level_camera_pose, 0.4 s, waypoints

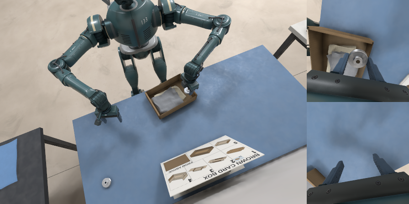R -329 844 286, 0 98 -18, -100 0 -3, 80. L 114 875 478, 0 100 0, 48 0 -88, 49. Base. Camera 1776, -10 90 42, 99 11 0
R418711322500598482400500497080 L528719369500600500548500412049 B500500500

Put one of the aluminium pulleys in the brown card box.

R418711322500598483400500498080 L513720370499600499547499412045
